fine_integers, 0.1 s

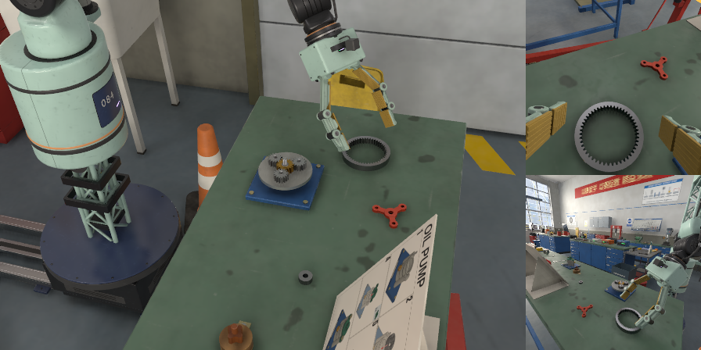R 893 -94 69, 51 -39 -76, -60 -80 1, 138. Camera 1036 -1242 952, -25 71 -66, 95 29 -5
89296,-9419,6856,26155,-8651,9539,13788

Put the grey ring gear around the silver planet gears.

89734,-9202,6567,26217,-8590,9757,13787
